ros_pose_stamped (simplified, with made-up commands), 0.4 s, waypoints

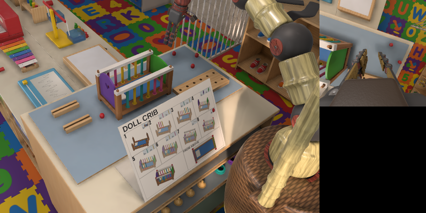R 851 -86 174, 15 8 -99, 44 -90 0, 38. Base. Camera -225 736 1037, 58 -42 -70, -55 -84 5
pose: {position: {x: 0.8510, y: -0.0859, z: 0.1738}, orientation: {x: -0.971, y: -0.224, z: -0.082, w: 0.021}}
gripper: {position: 0.0376}
base: {forward: 0.0000, left: 0.0000, turn_left: 0.000}

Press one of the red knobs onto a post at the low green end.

pose: {position: {x: 0.9155, y: -0.1757, z: 0.0869}, orientation: {x: -0.993, y: -0.021, z: -0.115, w: 0.001}}
base: {forward: 0.0000, left: -0.0002, turn_left: 0.000}
